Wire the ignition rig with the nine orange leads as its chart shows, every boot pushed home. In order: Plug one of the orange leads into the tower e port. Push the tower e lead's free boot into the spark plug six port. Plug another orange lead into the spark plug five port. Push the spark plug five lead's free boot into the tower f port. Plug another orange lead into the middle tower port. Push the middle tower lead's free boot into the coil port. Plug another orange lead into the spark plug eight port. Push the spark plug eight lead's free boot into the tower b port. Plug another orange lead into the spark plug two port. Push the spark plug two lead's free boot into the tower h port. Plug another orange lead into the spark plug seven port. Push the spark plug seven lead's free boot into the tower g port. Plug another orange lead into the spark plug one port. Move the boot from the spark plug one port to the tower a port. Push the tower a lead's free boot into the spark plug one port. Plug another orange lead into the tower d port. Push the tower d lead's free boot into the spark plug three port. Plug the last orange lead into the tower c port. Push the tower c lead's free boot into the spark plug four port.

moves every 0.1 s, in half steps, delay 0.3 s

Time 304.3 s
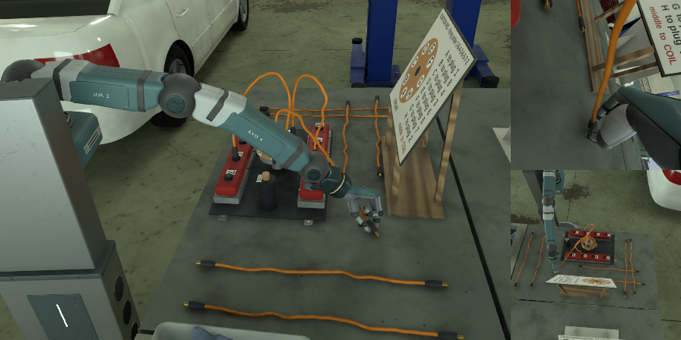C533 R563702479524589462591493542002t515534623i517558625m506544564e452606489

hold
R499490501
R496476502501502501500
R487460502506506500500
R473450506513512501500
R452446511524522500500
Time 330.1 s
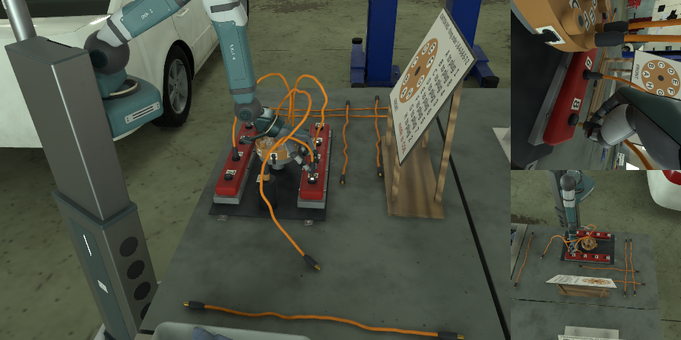C533 R528678519538570440580508559002t514535624i517559625m507545563e469550534

hold
hold
hold
hold
hold
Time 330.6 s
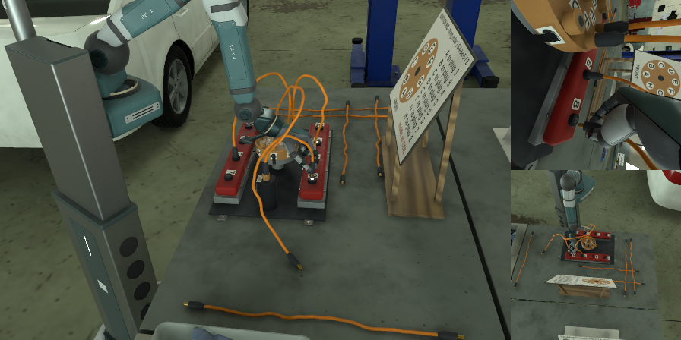C533 R528678519538570440580508559002t512535624i517559625m507545563e469550534

Rt507531485
hold
hold
hold
hold
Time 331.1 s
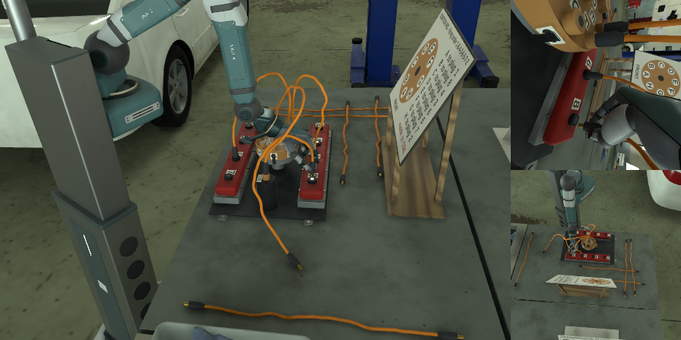C533 R528678519538570440580508559002t512535624i517559625m507545563e469550534

hold
Rt508531485
hold
hold
hold
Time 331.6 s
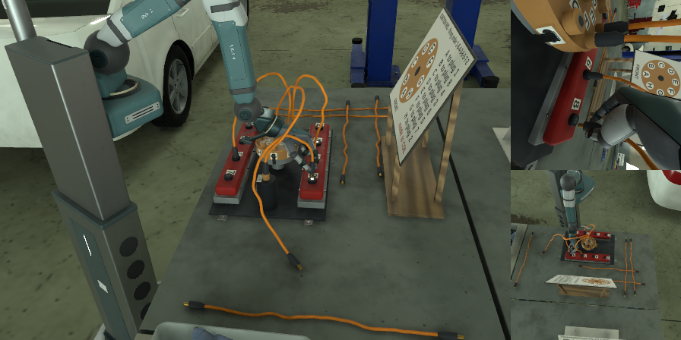C533 R528678519538570440580508559002t513535624i517559625m507545563e469550534

hold
hold
hold
hold
hold
